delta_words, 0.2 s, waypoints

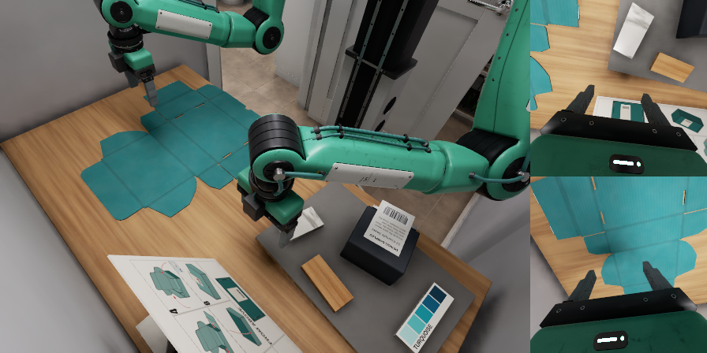R -280 484 641, 0 100 0, 69 0 -72, 88. L 32 504 283, 0 100 0, 69 0 -72, 88. Base. Camera 642, 5 78 62, 100 -6 0

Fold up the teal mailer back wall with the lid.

R left 20 down 26 away 11 tipaway 0 close 22 L left 39 down 20 away 45 tipaway 0 close 22 B500500500
